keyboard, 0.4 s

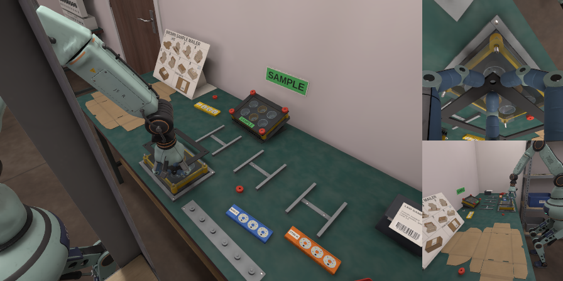R -147 607 553, 1 99 14, -85 -7 53, 25, tips 0 -20 132, 17 10 132, -19 10 134. Base. Camera 694, -2 65 76, 100 4 0

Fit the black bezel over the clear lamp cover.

> a2 f1 s10 i1 x15 middle 0 0 -1
